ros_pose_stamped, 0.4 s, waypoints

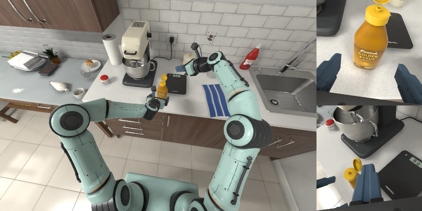R 596 -20 265, 46 67 -59, 82 -57 0, 0. L 502 71 109, 84 -11 -53, -14 -99 0, 94. Camera 26 11 700, 57 8 -82, 15 -99 0
right_pose: {position: {x: 0.5958, y: -0.0201, z: 0.2649}, orientation: {x: -0.789, y: -0.412, z: -0.403, w: 0.211}}
right_gripper: {position: 0.0000}
left_pose: {position: {x: 0.5018, y: 0.0707, z: 0.1086}, orientation: {x: 0.873, y: -0.059, z: 0.483, w: 0.033}}
left_gripper: {position: 0.0940}

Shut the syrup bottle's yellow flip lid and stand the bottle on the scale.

right_pose: {position: {x: 0.5966, y: -0.0200, z: 0.2647}, orientation: {x: -0.790, y: -0.412, z: -0.403, w: 0.211}}
left_pose: {position: {x: 0.5764, y: 0.0631, z: 0.0583}, orientation: {x: 0.873, y: -0.067, z: 0.482, w: 0.036}}
